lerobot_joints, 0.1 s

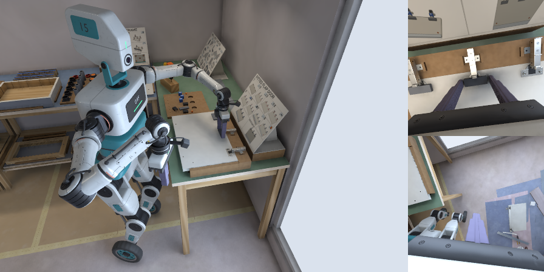R joints 97 68 -68 112 104 -115 47, 378 -340 280, 0 0 -100, 0 -100 0, 0. L joints 83 47 -92 87 -94 82 63, 513 277 55, 0 0 -100, 39 -92 0, 78. Torso joints 378. Base. Camera 636 -933 1028, -14 76 -64, 98 19 1
{"right_j1.pos": 96.8, "right_j2.pos": 68.4, "right_j3.pos": -68.1, "right_j4.pos": 111.7, "right_j5.pos": 103.6, "right_j6.pos": -115.1, "right_j7.pos": 46.8, "right_grip.pos": 0, "left_j1.pos": 83.0, "left_j2.pos": 47.0, "left_j3.pos": -92.4, "left_j4.pos": 86.8, "left_j5.pos": -94.2, "left_j6.pos": 82.4, "left_j7.pos": 63.4, "left_grip.pos": 61, "t1.pos": 377.5, "forward.pos": 0.0, "left.pos": 0.0, "turn_left.pos": 0.0}

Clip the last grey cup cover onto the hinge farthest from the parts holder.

{"right_j1.pos": 97.0, "right_j2.pos": 68.4, "right_j3.pos": -68.0, "right_j4.pos": 111.7, "right_j5.pos": 103.7, "right_j6.pos": -115.3, "right_j7.pos": 46.8, "right_grip.pos": 0, "left_j1.pos": 86.0, "left_j2.pos": 47.6, "left_j3.pos": -93.8, "left_j4.pos": 87.8, "left_j5.pos": -92.3, "left_j6.pos": 83.3, "left_j7.pos": 63.6, "left_grip.pos": 61, "t1.pos": 375.8, "forward.pos": -0.2, "left.pos": 0.1, "turn_left.pos": 0.0}
